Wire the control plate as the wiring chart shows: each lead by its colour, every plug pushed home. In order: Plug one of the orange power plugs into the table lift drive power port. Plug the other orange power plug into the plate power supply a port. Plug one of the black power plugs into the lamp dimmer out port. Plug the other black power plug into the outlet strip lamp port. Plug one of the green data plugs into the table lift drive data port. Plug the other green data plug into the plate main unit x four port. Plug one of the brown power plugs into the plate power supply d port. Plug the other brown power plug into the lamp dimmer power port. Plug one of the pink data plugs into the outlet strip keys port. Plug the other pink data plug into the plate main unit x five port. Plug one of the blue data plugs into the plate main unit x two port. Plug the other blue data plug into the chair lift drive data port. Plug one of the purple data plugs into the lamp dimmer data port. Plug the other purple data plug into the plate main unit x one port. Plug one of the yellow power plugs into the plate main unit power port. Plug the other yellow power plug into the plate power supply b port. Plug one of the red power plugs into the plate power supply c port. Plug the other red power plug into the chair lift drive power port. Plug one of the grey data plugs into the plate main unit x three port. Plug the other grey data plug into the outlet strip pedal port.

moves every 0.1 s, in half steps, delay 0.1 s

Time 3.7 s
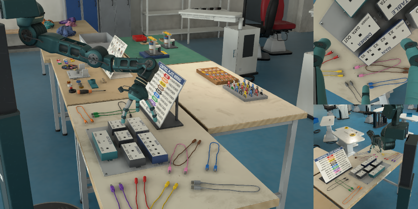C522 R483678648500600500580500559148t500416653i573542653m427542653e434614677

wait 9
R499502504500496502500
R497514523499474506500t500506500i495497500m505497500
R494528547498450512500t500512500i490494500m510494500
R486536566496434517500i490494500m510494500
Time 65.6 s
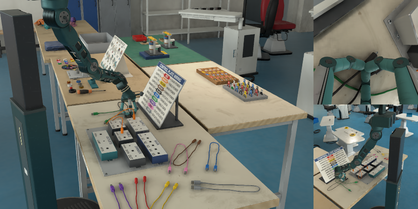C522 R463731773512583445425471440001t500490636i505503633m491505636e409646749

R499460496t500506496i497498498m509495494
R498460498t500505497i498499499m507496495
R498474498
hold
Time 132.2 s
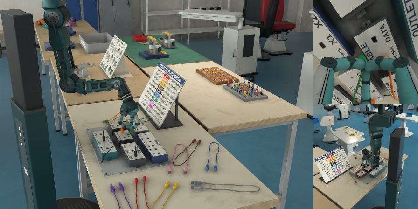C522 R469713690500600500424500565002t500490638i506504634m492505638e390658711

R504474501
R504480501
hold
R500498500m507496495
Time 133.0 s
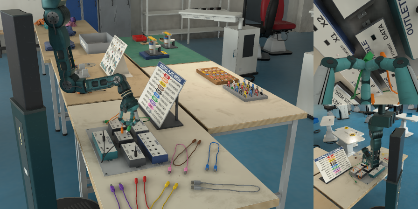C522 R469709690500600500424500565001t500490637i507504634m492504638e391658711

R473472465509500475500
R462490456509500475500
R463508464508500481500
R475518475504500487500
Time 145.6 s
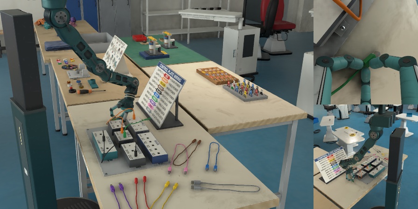C522 R443732756445583499457472586012t500485636i515508636m491505636e422644740

Rt500502499i497498498m503498497
Ri496498498
Rt500503499i495497498m504498497
hold
Ri497498499
R494508497
R494510497
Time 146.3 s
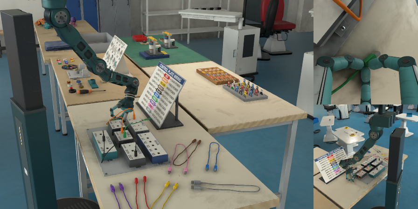C522 R443732755445583499457472586009t500486636i513507634m491505635e422643740

R494512497
hold
hold
R494514497
hold
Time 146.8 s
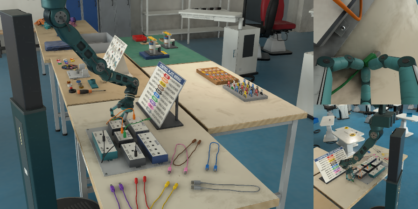C522 R443732755445583499457473586009t500486636i513507634m492505635e423643740

R494512497
R494506497
R494498497
R494484497
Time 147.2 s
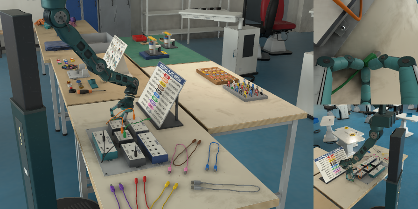C522 R443732755445584499457473586009t500486636i513507634m492505635e422643740

R496468497500500502500t500503499
R498458498t500503498i498499499m504497497
R498460498t500504498i497498499m505497497
R500474500m506496496
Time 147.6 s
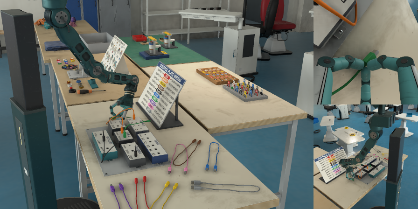C522 R443727755444583499457472586006t500487636i510506633m492505636e417647736

Ri497498499
Rt500505497m507496495
Ri498499500
hold
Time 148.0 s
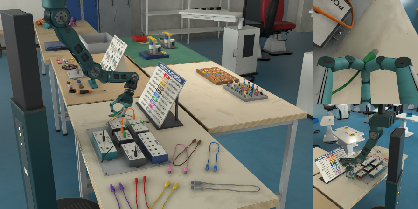C522 R443723755444583499457472586003t500488636i508504632m492505636e416648736

hold
R503490508502498498500
R511472521503494494500
R524452527504490487500
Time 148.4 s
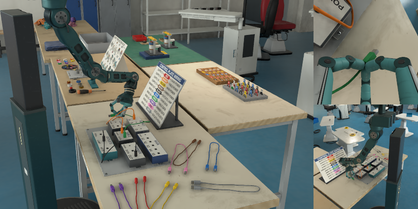C522 R443723755445583499457472586003t500488636i507504633m492505636e416648736

R536438526508488483500
R544426517509486479500
R553418507511486476500t500505497
R554420497511488476500t500506497i498499499m508495494
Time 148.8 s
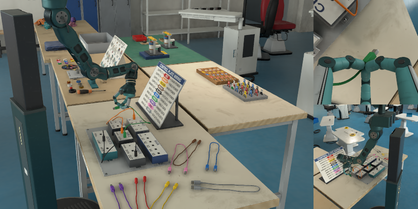C522 R450710761455589499446474580003t500488636i507504633m492505636e414649736

R549432490509490479500t500507496i497498498m509495493
R533456490506492487500i496498497m510494492
R515480494t500507495m511494492
Ri496498498
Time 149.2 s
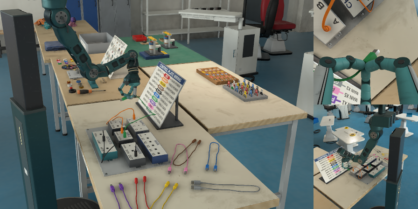C522 R460697759469595503437477574002t500489636i507504632m492505637e414649734

hold
Rt500505497i499499500m508495495
hold
hold
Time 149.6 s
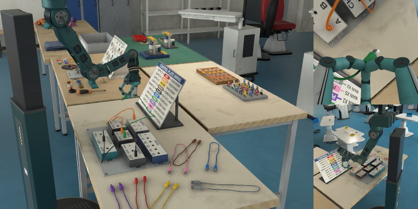C522 R461696759469595503437477574002t500489636i506504633m492505637e414649734

Rt500506496i498499499m509495494 B503500494
B508500479
B516499460
R504502499 B522499444
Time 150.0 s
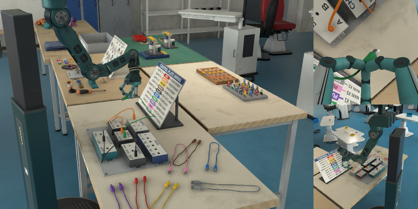C522 R463696758469595504438477575002t500489637i507504633m492504637e416649734

B526499437
B526498435
R502500498 B524499439
B520499451
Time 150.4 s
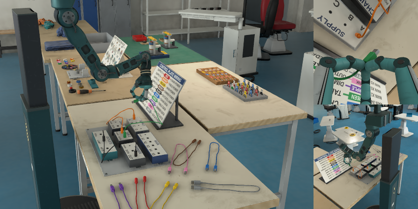C522 R480696745470595509452477585002t500489637i507504633m492504637e429649730

R496498499500500498500 B513499468
B506500485
R495498505
hold
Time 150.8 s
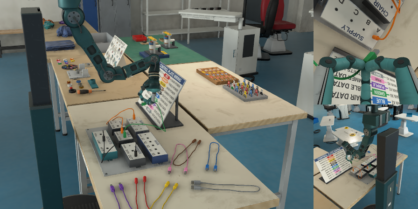C522 R490696736471595512462477589002t500489637i507504633m492504638e437649726

hold
hold
hold
R513478490499494494500
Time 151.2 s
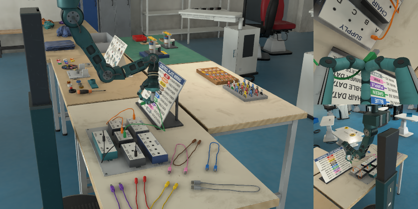C522 R489696737471595512461477589002t500489637i507504633m492504638e437649726

R524454479497490488500
R532428468494486481500i497498498m509495493
R537412461493482477500
R541396455491480475500
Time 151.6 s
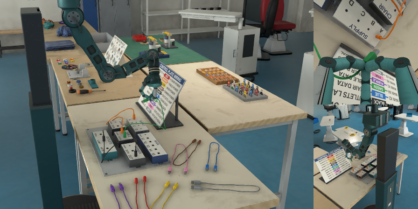C522 R493688733478597508454482587002t500489637i507504633m492504638e438649726

R542386448489482473500t500507495i496498498m510494492
R536378447489482473500t500508495i495497497m511493491
R529376446489482473500t500509494i494497496m512493490
R518380437489482473500m513493490
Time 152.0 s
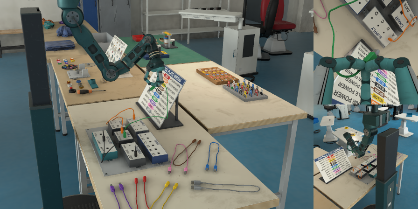C522 R502664722497600500440499580002t500489637i506504633m492504638e443647725

R503398429489484475500
R480464424492484485500
R460536424496486497500
R454594439499490506500
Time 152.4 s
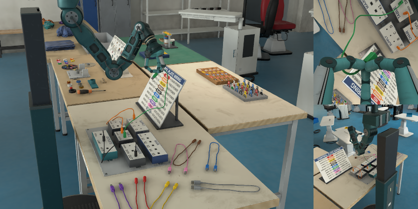C522 R504645708514599493432515572001t500490637i506504633m492505638e446645720

R459622461500492512500
R465634478502494512500t500508495i495497497m512493491
R466636486502496512500t500508494i495497496m513493490
R466634486503498510500t500509494i494497496
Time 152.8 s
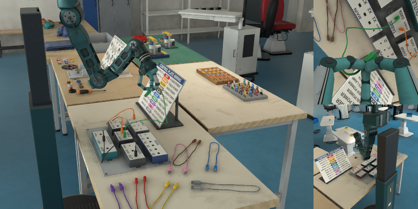C522 R495668698508599494427510567001t500490637i506504633m492505638e426654714

R466634486503498510500
R464628488505496505500
R465622490504496503500
R469604494504498501500
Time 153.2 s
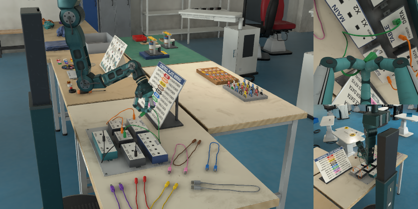C522 R488696695501600497425503566001t500490637i506503634m492505638e411658714

R475586497504498501500
R484562498
R490546497t500508494i495497497m512493491
R491532495t500507495i496498498m511494492
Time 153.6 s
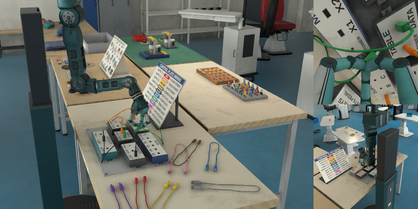C522 R482715695499600500424500565001t500490637i506503634m492505638e404658714

R489522495i497498498
R487506496t500508494i496498498m512493491
R485494496t500509494i495497498m513493490
R483484494t500509493i494496496m514492489
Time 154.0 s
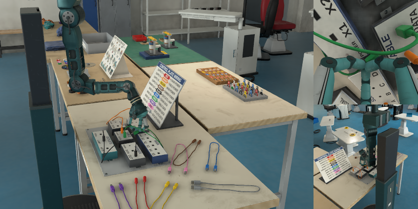C522 R480719694500600500424500565001t500490638i506504633m492505638e402658715

R477482491
R468482490
R464486488
R460494489500500502500
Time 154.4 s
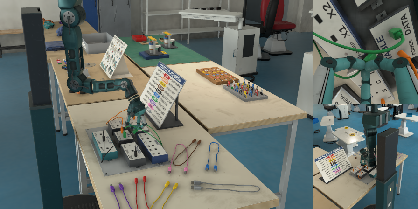C522 R478715693501600500424501565001t500490637i506503634m492505638e398658715

R462498489
R465504490
R471508492
R479506495
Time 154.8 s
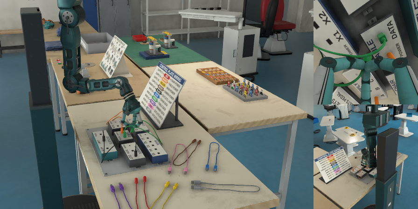C522 R472712691502600500424502565001t500489637i506503633m492505638e393658716

R488500498
R496490499
R500480500
R502480500t500509494i495497496m513493490
